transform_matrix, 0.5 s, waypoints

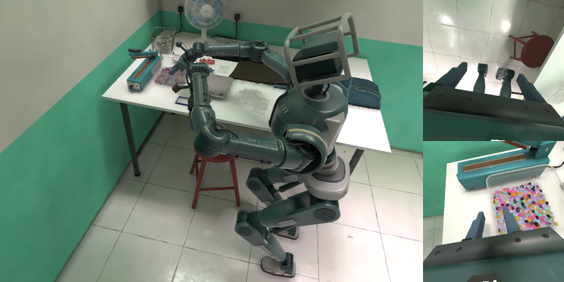R 736 -358 862, 71 -2 -70, 4 -100 7, 40. L 439 93 952, 0 0 -100, 0 -100 0, 110. Base. Camera 152 969 1694, 18 -71 -68, -96 -29 4
right matrix: 0.704 0.039 0.709 0.736 0.080 -0.997 -0.025 -0.358 0.706 0.074 -0.705 0.862; gripper: 0.040
left matrix: 1.000 0.000 0.001 0.439 0.000 -1.000 -0.001 0.093 0.001 0.001 -1.000 0.952; gripper: 0.110
base: 0.000 0.000 0.000

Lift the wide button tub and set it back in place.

right matrix: 0.706 0.031 0.708 0.747 0.074 -0.997 -0.031 -0.358 0.704 0.074 -0.706 0.812
left matrix: 1.000 0.000 0.000 0.440 0.000 -1.000 -0.001 0.093 0.000 0.001 -1.000 0.951
